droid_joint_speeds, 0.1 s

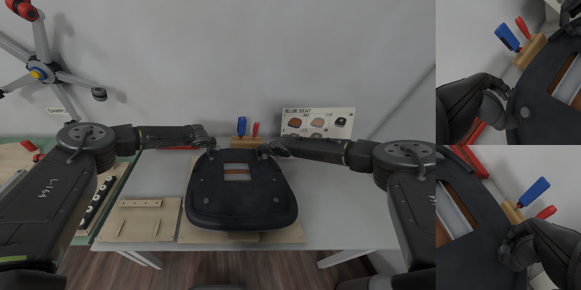R joints 90 39 -120 77 70 -25 39, 646 -219 893, 3 1 -100, 95 31 3, 13, tips 13 27 103, 21 52 105, 6 54 105, -8 36 47, -18 35 43. L joints 91 19 -113 76 61 -41 59, 646 31 942, 3 -1 -100, -95 31 -4, 37, tips 13 -14 104, 20 -64 105, 5 -64 105, -9 -34 56, -18 -32 50. Torso joints 767. Base. Head 0 42. Camera 140 -1 1443, 74 0 -67, 0 -100 0

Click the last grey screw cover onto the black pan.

[-0.02, -0.01, 0.00, -0.07, 0.09, 0.03, -0.10, 1.00, 0.000, 0.000, 0.000, 0.000, 0.000, 0.000, 0.000, 0.000, 0.000, 0.000, 0.000, 0.000, 0.000, 0.000, 0.000, 0.00, 0.00, 0.00, 0.00, 0.00, 0.00, 0.00, 0.54, 0.000, 0.000, 0.000, 0.000, 0.000, 0.000, 0.000, 0.000, 0.000, 0.000, 0.000, 0.000, 0.000, 0.000, 0.000, 0.000, 0.000, 0.000, 0.00, 0.00, 0.00]
